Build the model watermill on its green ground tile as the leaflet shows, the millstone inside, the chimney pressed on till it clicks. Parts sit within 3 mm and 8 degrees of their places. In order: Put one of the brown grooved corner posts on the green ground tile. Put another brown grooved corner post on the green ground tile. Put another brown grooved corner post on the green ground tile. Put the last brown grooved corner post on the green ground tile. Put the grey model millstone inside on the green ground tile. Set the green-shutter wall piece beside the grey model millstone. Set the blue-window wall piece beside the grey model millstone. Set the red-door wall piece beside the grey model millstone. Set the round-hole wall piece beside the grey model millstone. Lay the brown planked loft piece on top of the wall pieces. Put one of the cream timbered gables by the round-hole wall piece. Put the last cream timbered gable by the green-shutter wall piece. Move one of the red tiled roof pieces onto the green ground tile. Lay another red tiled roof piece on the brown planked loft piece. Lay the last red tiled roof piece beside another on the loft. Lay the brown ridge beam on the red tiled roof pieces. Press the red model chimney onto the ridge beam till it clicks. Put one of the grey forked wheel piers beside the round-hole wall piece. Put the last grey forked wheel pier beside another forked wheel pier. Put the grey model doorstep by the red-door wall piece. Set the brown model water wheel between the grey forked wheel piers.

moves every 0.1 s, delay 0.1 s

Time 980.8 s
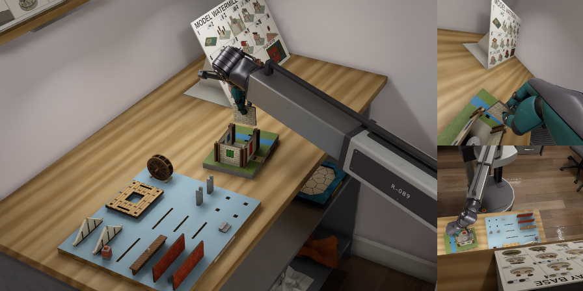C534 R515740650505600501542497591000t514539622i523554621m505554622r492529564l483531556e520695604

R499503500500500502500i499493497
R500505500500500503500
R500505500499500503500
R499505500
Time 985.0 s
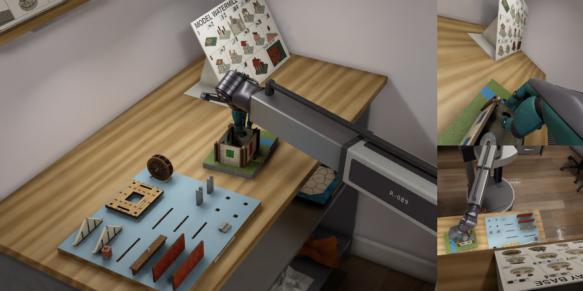C534 R514758650501600500542500591014t515533622i524562623m506562623r491531578l482532570e521709605

R497476497500498500500
R493478492500496500500t500497500i500503500m500503500
R487483487500492500500t500494500i500507500m500507500
R480489480500487500500t500491500i500511501m500509500
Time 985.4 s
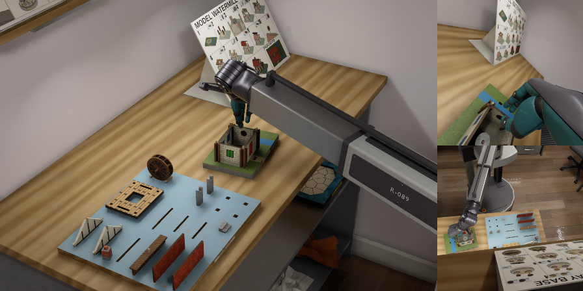C534 R513749649501600500539500592015t515532622i524562623m506563623r491531578l482532570e521702603

R474495474500484500500t500489500i500511500m500511500
R471498470500482500500t500491500i500509500m500509500
R469500469499481500500
R469501469499480501500
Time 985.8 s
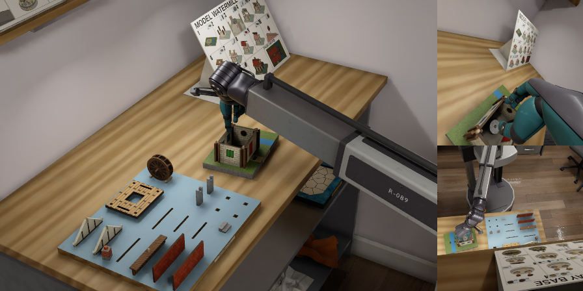C534 R503746639501600500518500598038t515521622i524575623m506575623r491531578l482532570e518699593

R469501469500480501500
R470500469500481501500
R469501469499481500500
R470501469499481500500
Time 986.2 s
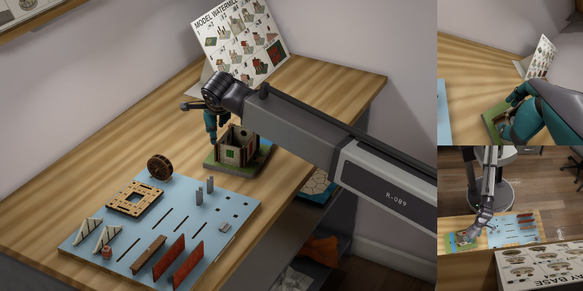C534 R491746626501600500490500599043t515519622i524577623m506577623r491531578l482532570e515700582

R470501469500481501500
R470500470500481501500
R469501470499480501500
R469501469499480501500
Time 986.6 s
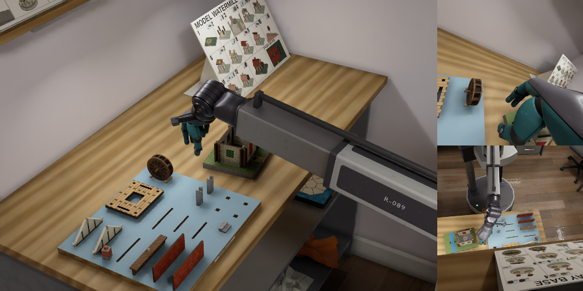C534 R480746614501600500466500594043t515519622i524577623m506577623r491531578l482532570e510700573

R470501469499481501500
R470501469499481501500
R470501470499481500500
R470502470500481500500
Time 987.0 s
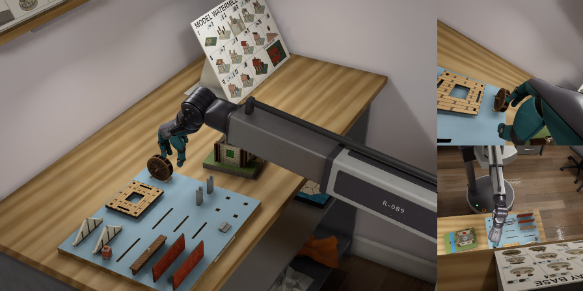C534 R465747600500600500438500579043t515519622i524577623m506577623r491531578l482532570e505700566

R471504471500481501500
R474510474499483501500
R479516479499487501500
R485524485499490500500
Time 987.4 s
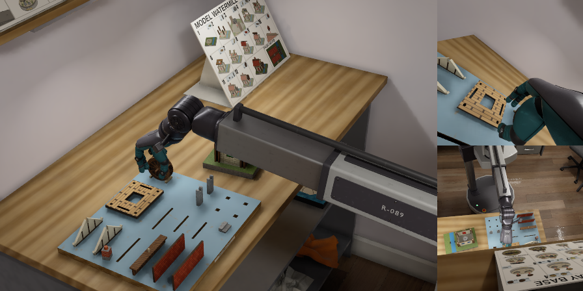C534 R453748588500600500420500559043t515519622i524577623m506577623r491531578l482532570e498702561

R491528491499494500500
R495526496499497501500
R499519499500499501500
R500512500
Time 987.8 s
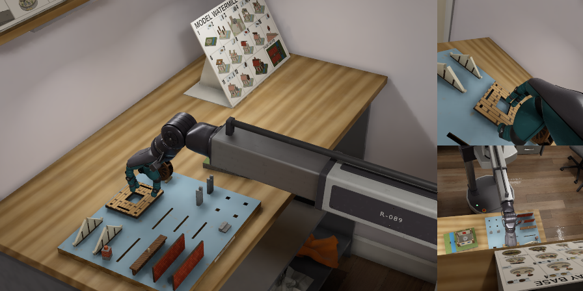C534 R448759583500600499414500551043t515519622i524577623m506577623r491531578l482532570e495711560

R500507500
hold
R500500501
R500500501
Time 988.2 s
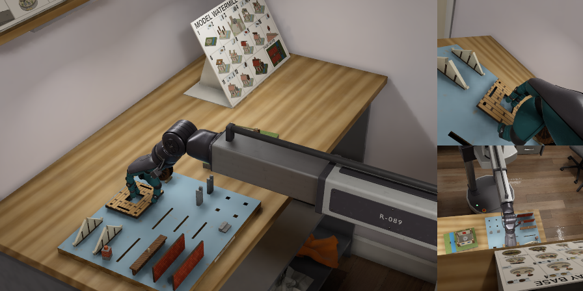C534 R448762583500600500414500551043t515519622i524577623m506577623r491531578l482532570e495714559

hold
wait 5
R500505500
R499510500
R499512500
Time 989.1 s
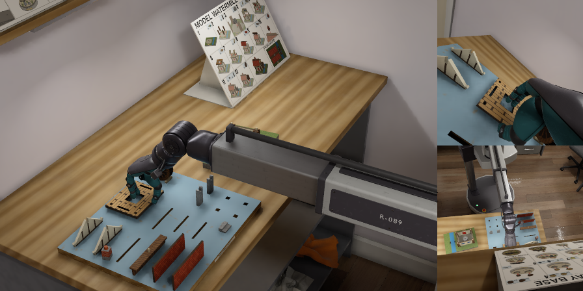C534 R449764583499600500414500551043t515519622i524577623m506577623r491531578l482532570e496714559

R500510500
R500506500
hold
hold
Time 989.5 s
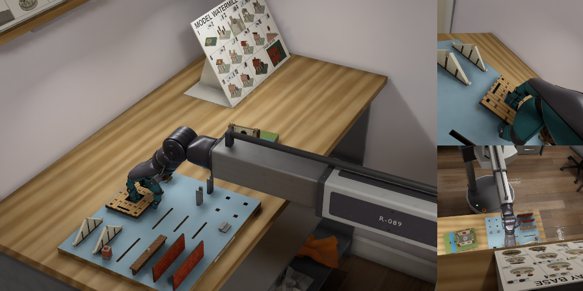C534 R448767583500600500414500551043t515519622i524577623m506577623r491531578l482532570e495718559

R500500500t500506500i500494500m500496500
Rt500507500i500492500m500494500
Rt500507500i500492500
Rt500505500i500492500m500494500
Rt500505500i500492500m500494500
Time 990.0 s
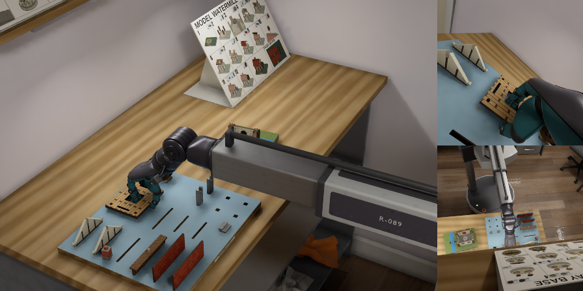C534 R448767583500600500414500551031t515525622i524570623m506572623r491531578l482532570e495718559

Rt500500499i500497500m500494500
Rt501503499i500495500m500499500
Rt502511497i499493499m500497499r500499498l501500499
Rt502519494i499490498m500495497r500499496l501499497
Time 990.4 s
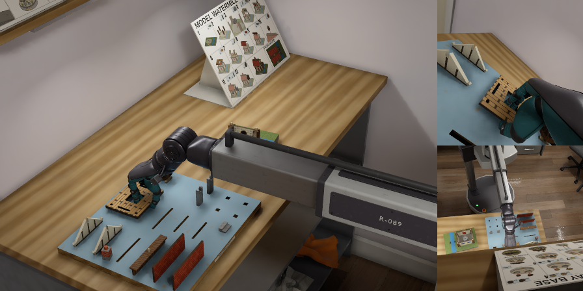C534 R448767583500600500414500551028t515524622i524566623m506568623r491531578l482532570e495718559

Rt502523493i498489498m500492497l502499496
R500497500r500499496l502499496
R500491500i498488497r500499496l502500496
R500487500t503520494r500499496l501499496
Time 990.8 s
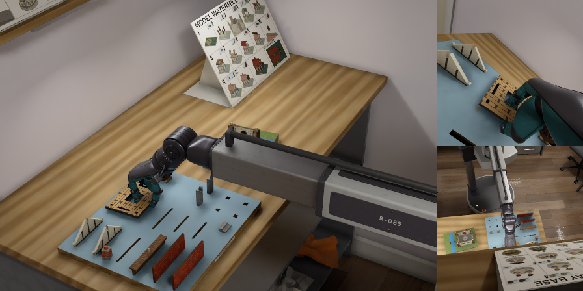C534 R448767583499600500414500551026t514526622i524566623m507567623r491530575l483531566e496718559

R500489500t504520494m499491497r500499496l501499496
R499492501r500499496l501499496
R499495501
R500497500r500499496
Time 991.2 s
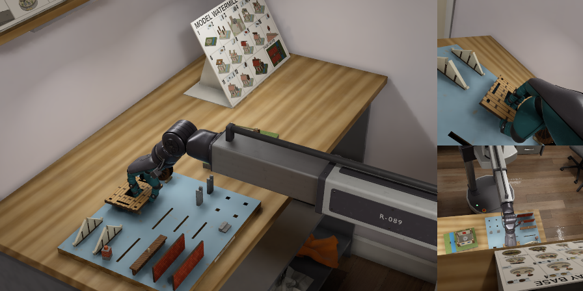C534 R448762583500600500414500551026t514526622i524566623m506567623r492529570l484530560e495714559

R500499500
Rr500499496l500501499
hold
hold
Rr500500497l500501499
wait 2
R500491500
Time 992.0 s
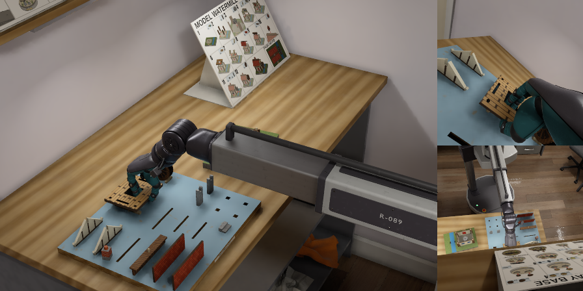C534 R448762583500600500414500551026t515526622i524566623m506567623r492528565l483531556e495713559

R501482501
R504474504
R509471508
R517474514
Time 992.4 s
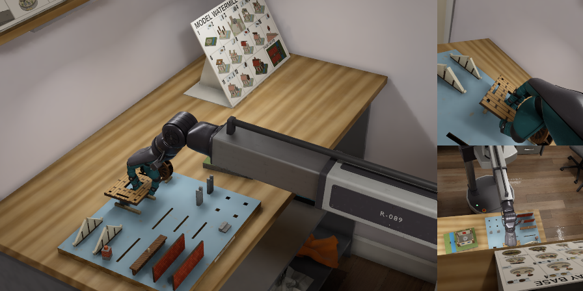C534 R449755583500600500414500551026t515526622i524566623m506567623r492528565l483531556e496708560

R525481519500499500500
R533488526
R540494531501499500500
R542497533501499500500
